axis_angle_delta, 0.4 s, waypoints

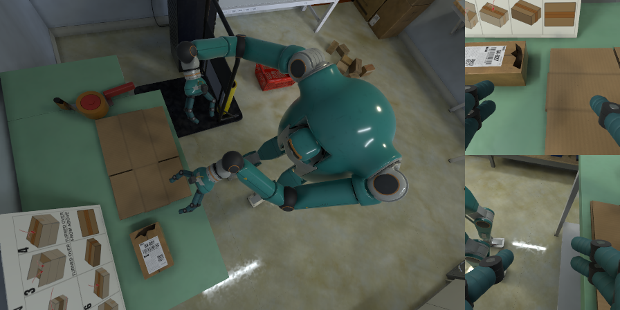R 397 -292 156, 3 73 -68, 99 8 13, 60, tips 0 -39 146, 12 38 146, -12 38 146. L 608 -50 139, 79 -1 -62, -7 -99 -8, 100, tips 0 59 146, 12 -58 147, -12 -58 147. Base. Camera 644 72 931, -33 -20 -92, -86 47 21

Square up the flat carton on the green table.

right position: 0.1 0.0 0.0; rotation: 0.66 0.68 0.32 0.1; gripper: 6.0; thumb: 0.0 0.0 0.0; index: 0.0 0.0 0.0; middle: 0.0 0.0 0.0
left position: 0.1 0.0 0.0; rotation: 0.70 0.64 0.31 0.1; gripper: 10.0; thumb: 0.0 0.0 0.0; index: 0.0 0.0 0.0; middle: 0.0 0.0 0.0
base: 5.9 -5.3 -1.5
